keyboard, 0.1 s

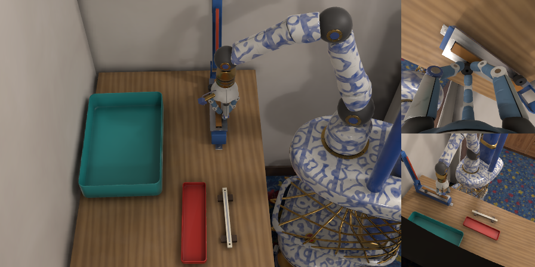R 54 1358 1101, -1 100 0, -9 0 100, 17, tips 0 -17 147, 13 6 146, -16 10 147. Camera 1448, -1 80 60, 100 2 0

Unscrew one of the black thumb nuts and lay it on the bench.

> d1 q12 x15
